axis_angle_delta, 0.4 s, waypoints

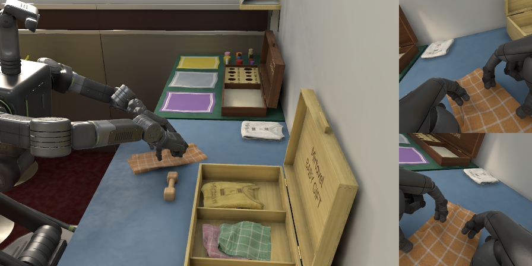R 582 -22 843, -17 32 -93, 82 57 5, 60, tips 15 9 124, 23 84 125, 6 85 125, -10 40 66, -22 39 60. L 541 49 845, 18 -31 -93, -93 -37 -5, 61, tips 15 -9 125, 24 -84 125, 6 -84 126, -9 -41 66, -22 -39 59. Base. Camera 796 -1199 1561, -8 88 -47, 100 8 -1

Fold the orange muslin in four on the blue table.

right position: -0.1 0.0 -2.7; gripper: 6.0; thumb: 0.0 0.0 0.0; index: 0.0 0.0 0.0; middle: 0.0 0.0 0.0; ring: 0.0 0.0 0.0; little: 0.0 0.0 0.0
left position: -0.3 0.9 -0.5; gripper: 6.1; thumb: 0.0 -0.1 0.0; index: 0.0 0.1 0.0; middle: 0.0 0.1 0.0; ring: 0.0 0.0 0.0; little: 0.0 0.0 0.0
base: 0.0 0.0 0.0
